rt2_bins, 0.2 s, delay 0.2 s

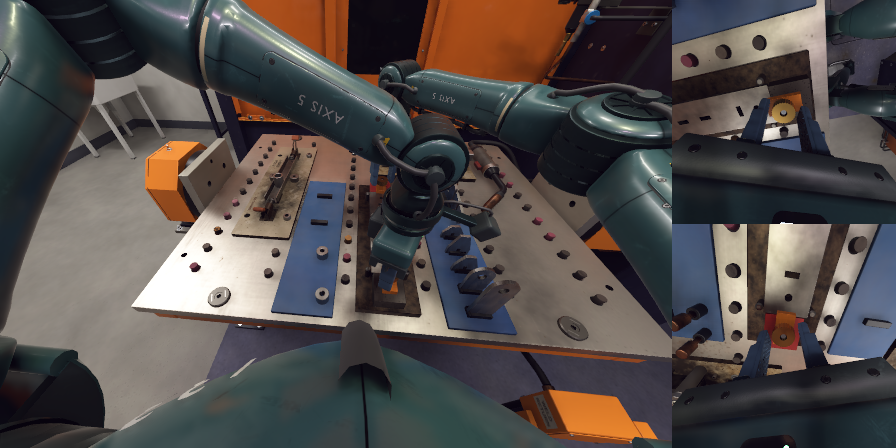R 593 -66 67, 0 0 -100, -36 93 0, 36. L 322 -65 65, 0 0 -100, -90 43 0, 36. Base. Head 5 45. Camera 110 7 381, 70 6 -71, 9 -100 0

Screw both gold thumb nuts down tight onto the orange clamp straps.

0 128 128 128 128 128 128 251 128 128 128 128 128 128 251 128 128 128 128 128
